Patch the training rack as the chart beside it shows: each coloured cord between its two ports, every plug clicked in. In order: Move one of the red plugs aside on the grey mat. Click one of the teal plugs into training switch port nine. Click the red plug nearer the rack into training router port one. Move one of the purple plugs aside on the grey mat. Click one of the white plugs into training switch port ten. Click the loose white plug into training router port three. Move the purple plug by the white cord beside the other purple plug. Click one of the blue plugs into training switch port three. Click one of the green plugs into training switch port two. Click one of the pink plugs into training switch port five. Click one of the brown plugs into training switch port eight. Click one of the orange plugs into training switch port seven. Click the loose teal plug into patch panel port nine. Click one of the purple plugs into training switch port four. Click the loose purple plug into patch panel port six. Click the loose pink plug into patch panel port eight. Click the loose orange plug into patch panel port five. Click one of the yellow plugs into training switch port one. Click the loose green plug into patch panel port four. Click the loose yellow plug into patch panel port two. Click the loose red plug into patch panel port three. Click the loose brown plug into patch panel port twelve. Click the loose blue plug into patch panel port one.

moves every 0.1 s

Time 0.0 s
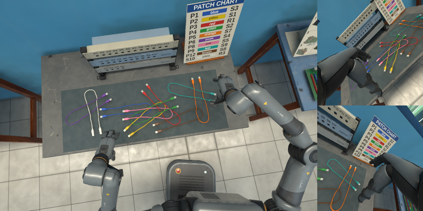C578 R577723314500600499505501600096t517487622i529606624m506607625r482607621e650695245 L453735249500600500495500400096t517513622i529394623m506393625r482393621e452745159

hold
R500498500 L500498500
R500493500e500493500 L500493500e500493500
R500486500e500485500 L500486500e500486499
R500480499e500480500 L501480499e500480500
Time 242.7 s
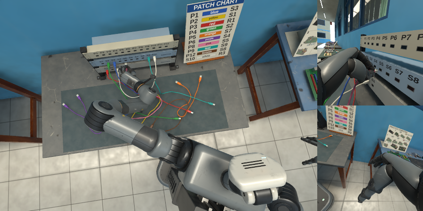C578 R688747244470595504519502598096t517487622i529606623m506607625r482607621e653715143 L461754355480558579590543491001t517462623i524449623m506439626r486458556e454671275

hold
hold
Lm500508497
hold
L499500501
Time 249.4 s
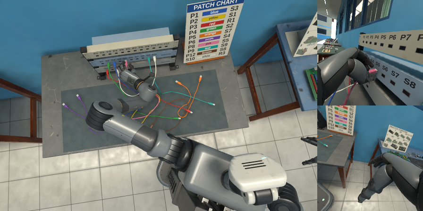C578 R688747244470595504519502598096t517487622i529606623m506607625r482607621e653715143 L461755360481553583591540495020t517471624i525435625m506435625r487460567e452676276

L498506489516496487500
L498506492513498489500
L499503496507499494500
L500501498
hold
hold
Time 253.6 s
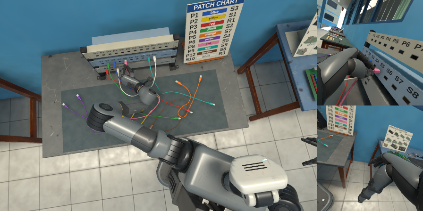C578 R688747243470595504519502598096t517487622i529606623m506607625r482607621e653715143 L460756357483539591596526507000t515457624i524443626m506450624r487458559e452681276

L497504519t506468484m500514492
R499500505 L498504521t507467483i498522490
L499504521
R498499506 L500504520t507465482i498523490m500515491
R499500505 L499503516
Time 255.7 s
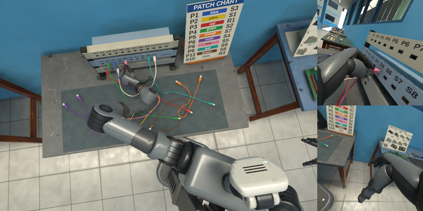C578 R688747242470595505519501598096t517487622i529606623m506607625r482607621e653715143 L461756357483539591596526507000t515456623i524443626m506450624r486457557e451683276

L501505521
R499500505 L503505519
L501503514
R499501505 L499502509
L498502508
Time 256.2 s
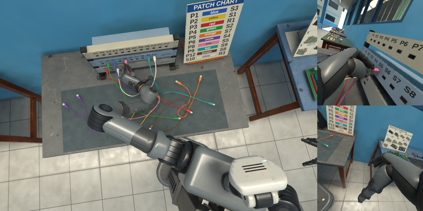C578 R688747242470595504519501598096t517487622i529606623m506607625r482607621e653715143 L461756358482539591596526508000t515456623i524442627m506450624r486457557e451683277

R500500504 L499502507
R499500504 L499502507
R499500504 L499502508
hold
L499502508
L499502507i498524489r500500499
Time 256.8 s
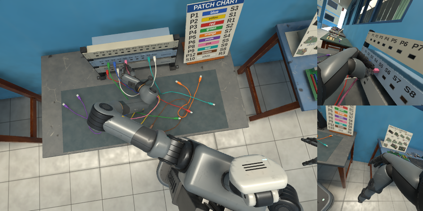C578 R688747243470595504519502598096t517487622i529606623m506607625r482607621e653715143 L461756358483539591596526507000t515456623i524442627m506450624r486457557e452681277

R499500503 Lt506474487i499517493m500510493r500501501
Lt503495496i500505496m500497498r500502506
L499501506t502513500i501494498m500487501
L499501504t502516501i501492499m500485502r500501506
L501498496t502516501i501493499m500484502r500501505
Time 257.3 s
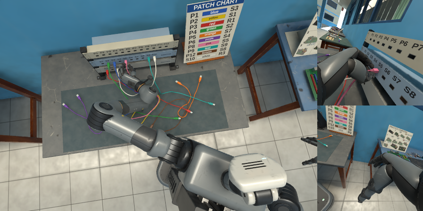C578 R688747243470595504519502598096t517487622i529606623m506607625r482607621e653715143 L461756358484539591596526506010t517465623i525439624m506440624r487459563e452681276

L503494487t500507500i501493500m500494500
L505488477498493498500t500501500i500498500m500499500
L507484470495484497500i500501500m500502500
L508482469493479495500
L505483472492476494500
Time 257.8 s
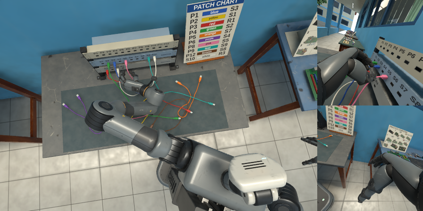C578 R688747244470595504519502598096t517487622i529606623m506607625r482607621e653715143 L463748344466547581594522527021t517472624i525434624m506435625r487460566e453673276

R500500500 L498484476493475494500
L489486478493475493500
L478490483493475492500
L471493489494475491500
L468496494495475491500
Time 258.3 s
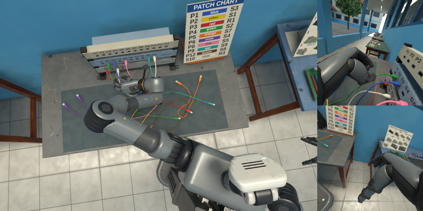C578 R688747243470595504519502598096t517487622i529606623m506607625r482607621e653715143 L452743334442562553575516564020t517472624i525435624m506435624r487460566e456663274

L468499496496475491500
L474504491497475490500
L482509483498475490500
L495512478499475490500
L508514476500475490500
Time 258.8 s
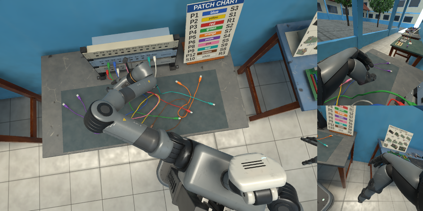C578 R688747244470595504519502598096t517487622i529606623m506607625r482607621e653715143 L443748325437575521540508591020t517472624i525435624m506435624r487460566e456663273

L517514477501476490500
L521514477501476490500
L527515475501479491500
L534516472502483492500
L541514473502489495500
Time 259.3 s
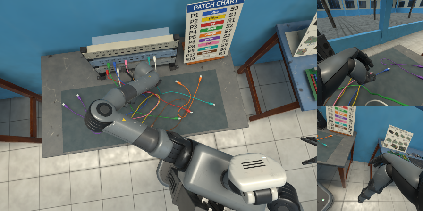C578 R688747244470595504519502598096t517487622i529606623m506607625r482607621e653715143 L458756310445584501504501600020t517472624i525435624m506435624r487460566e456664274

L546511475500494498500
L548509478
L549508480
L549507481498504501500
L550507480495508502500
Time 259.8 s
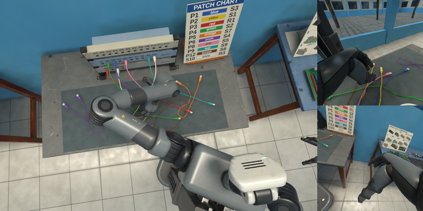C578 R688747244470595504519502598096t517487622i529606623m506607625r482607621e653715143 L485760298445583499505504600020t517472624i525435624m506435624r487460566e455674280

L544506482493509503500
L540506485493510504500e513546530
Re501497500 L540507485493511504500e523532537
L543507484492512505500e537520547
R501500500 L545506483492512506500e548517549
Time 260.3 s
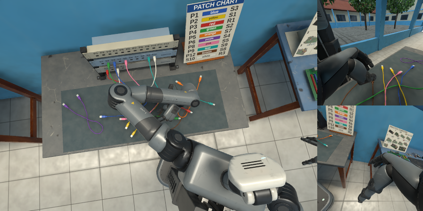C578 R688747244470595504519502598096t517487622i529606623m506607625r482607621e653715143 L505762290439579500523517596020t517472624i525435624m506435624r487460566e465694299

L547505482492513507500e554522545
L545505482493512506500e559522537
L537505484496508503500e551511527
L527503488498503501500e537502517
L515502494e519500508
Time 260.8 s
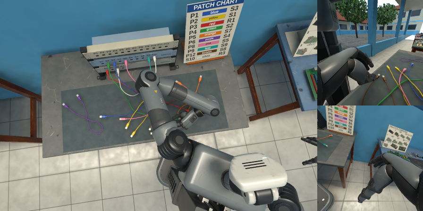C578 R688747244470595504519502598096t517487622i529606623m506607625r482607621e653715143 L526764282431573505537529588020t517472624i525435624m506435624r487460566e493701317

L504501498
hold
hold
B500500501
B500500510
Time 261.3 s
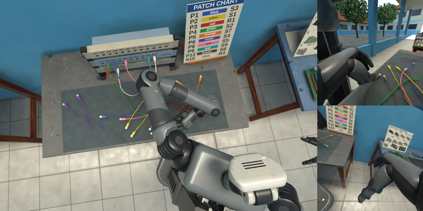C578 R688747244470595504519502598096t517487622i529606623m506607625r482607621e653714143 L527765282432573504536529588020t517472624i525435624m506435624r487460566e494701317

B500500527
R499500501 B500500546
B500500558
R498499502 B500500562
L499500500 B500500558
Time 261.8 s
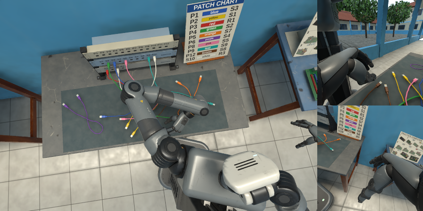C578 R679747267470595498500502600096t517487622i529606623m506607625r482607621e663714158 L514765274432573491520529594020t517472624i525435624m506435624r487460566e477701305

B500500549
R501500499 B500500532
R501500499 B500500513
R501500498 L501500500
hold
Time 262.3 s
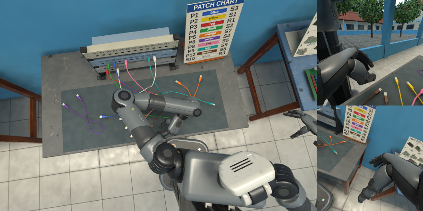C578 R674747276470595496492502600096t517487622i529606623m506607625r482607621e668714169 L509765270433573486512529595020t517472624i525435624m506435624r487460566e467701295

hold
R500500500
hold
hold
hold
L500510500e505501503
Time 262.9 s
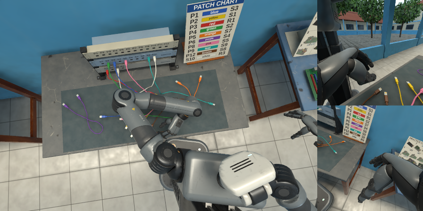C578 R675747275470595496492502600096t517487622i529606623m506607625r482607621e667715169 L509765270433573486512529595020t517472624i525435624m506435624r487460566e468701296

L500522500e511501507
L500535501e517502511
L501543501e525504514
L500540501e520510509
L500530501e511513503
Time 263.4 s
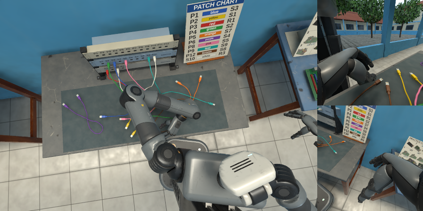C578 R675747276470595496492502600096t517487622i529606623m506607625r482607621e667714169 L509783270433572486512529595020t517472624i525435624m506435624r487460566e477704301

L500519499
L500510500
hold
L500501500
hold
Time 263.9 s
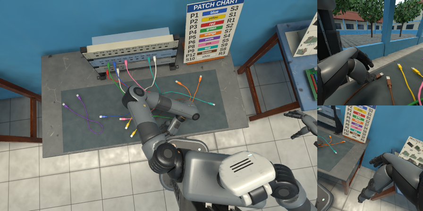C578 R675747275470595496492502600096t517487622i529606623m506607625r482607621e668715169 L509788270433573486512529595020t517472624i525435624m506435624r487460566e479707301

hold
L493503498500502500500
L486507497500503500500
L482512496500504500500
L481516496501504499500
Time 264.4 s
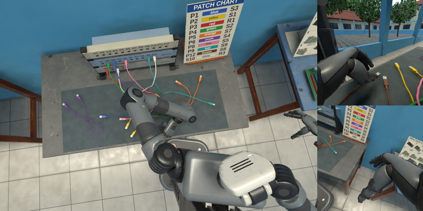C578 R675747275470595496492502600096t517487622i529606623m506607625r482607621e668715169 L503792269433573489517529594020t517472624i525435624m506435624r487460566e477708300

L486518497
L493517498500501500500
L498512499
L500507500
L500504500t499500500
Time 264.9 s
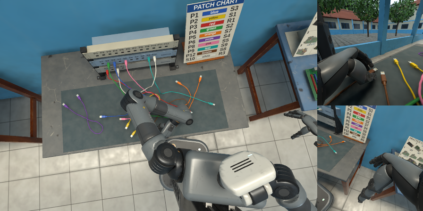C578 R675747275470595496492502600096t517487622i529606623m506607625r482607621e668715169 L500799268433573491518528594019t519470623i525435624m506435624r487460566e476712298

hold
hold
Lt497500501i500501501m500503500
L499503499t497498500i500503500m500505500
Lt497498500i500504500m500505500
Lt497497500i500505500m500505500
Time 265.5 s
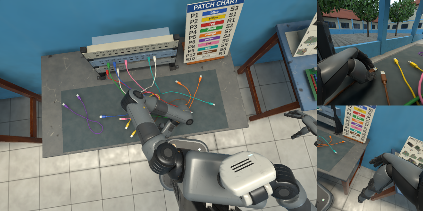C578 R675747275470595496492502600096t517487622i529606623m506607625r482607621e667715169 L501799268433573491518528594014t519468623i525438624m506438625r487460566e476712298

L499503499i500504500m500505500
Lt498496500i500505500m500505500
Lt498496500i500505500m500506500
Lt499501500i500505500m500501500
Lt499497499i500501499m500503499
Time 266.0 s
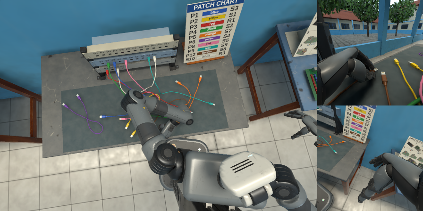C578 R675747275470595496492502600096t517487622i529606623m506607625r482607621e668715169 L501799268433573490518529594008t518466624i524443625m506441625r487460566e476712298

Lt500490497i500504498m500505497r500500498
Lt501484495i499507497m500508496r500500497
Lt501484494i499508497m500510496r500500497
Li499509496r500500497
Lm500509496r500500497
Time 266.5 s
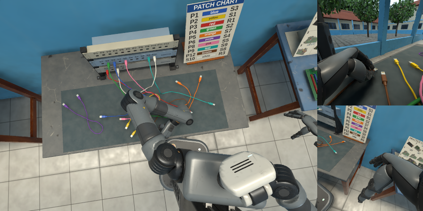C578 R675747275470595496492502600096t517487622i529606623m506607625r482607621e668715169 L500799268433573490518529594005t518463623i524442625m506440625r487460562e476712298

L499494501t501487495r500500497
L500482501501501499500r500500497
L501466500501507500500t500490496i500503499e499474507
L501454499501514500500t500491497i500500501r500499497e509463513
L499452509500519500500t500489496m500510496e519452517
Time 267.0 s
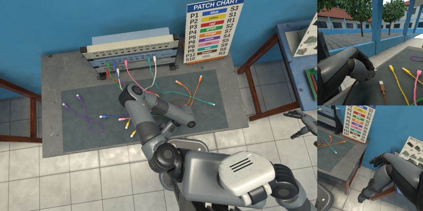C578 R674747276470595496492502600096t517487622i529606623m506607625r482607621e668715169 L500786269433574498528528592002t518462622i524447623m506440625r487460559e476702301

L497456523500522501500t500488496i500501500e527446518
L495465535500522501500t500487496i500503499m500511496r500499499e531446513
L493472544500523501500m500511495r500498499e522454506
L492477547500523501500e516461500
L491479548500523501500e510465497
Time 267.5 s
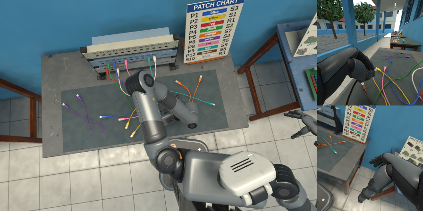C578 R675747276470595496492502600096t517487622i529606623m506607625r482607621e667714169 L497768289438574526563528572002t518462623i524447623m506441625r486457556e488675306

L491479548500523501500e501470493
L491479549501523500500e494473490
L491479550501524500500e489475487
L491479550501524501500e488476486
L490480549501523501500e481480483
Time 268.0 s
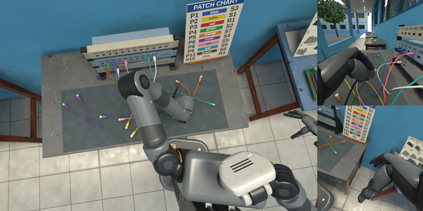C578 R675747275470595496492502600096t517487622i529606623m506607625r482607621e667714169 L492756319457574552589528535002t518462623i524447623m506441625r486457556e485660300

L490480550501523500500e475483479
L490483551500523500500e466494477
L489487553501524500500e457507475
L487495552501523500500e459516477
L486502551501522501500e467518481
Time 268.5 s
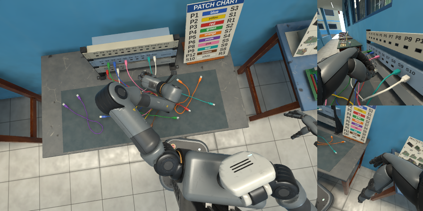C578 R675747275470595496492502600096t517487622i529606623m506607625r482607621e668715169 L489750344480575564596527499002t518462623i524447623m506441625r486457556e467659288

L490507543501517501500e478519489
L493509532501510500500e485519495
L496507520501504500500e491515499
L497504511e496510501
L498502505t499489496i500501500e498506500
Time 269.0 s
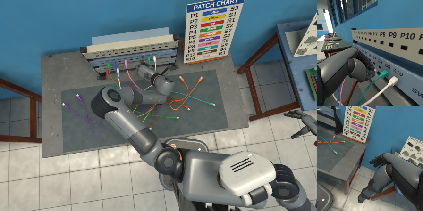C578 R675747276470595496492502600096t517487622i529606623m506607625r482607621e667714169 L486753360490574567595527484002t518462623i524447623m506441625r486457556e460667286

Lt499491497i500499500m500509496
hold
hold
Lt498491497
hold
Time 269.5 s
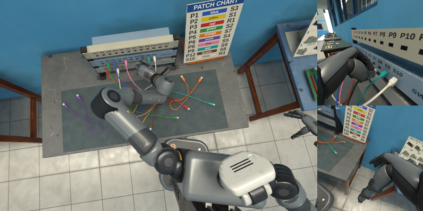C578 R675747275470595496492502600096t517487622i529606623m506607625r482607621e668715169 L486753360490574567595527484003t518463623i524446623m506441625r486457556e460667286

hold
hold
hold
L500500502502501504500
L499501504503502508500
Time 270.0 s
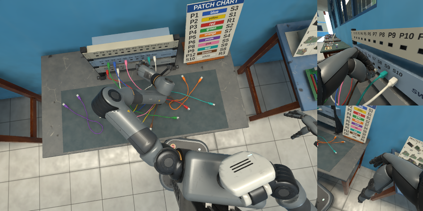C578 R675747275470595496492502600096t517487622i529606623m506607625r482607621e668715169 L486753361488572568593531483003t518463623i524446623m506441625r486457556e461668286

L499501505504502509500
L500500505504502508500
L500500503503501506500
L499500501502501504500
hold
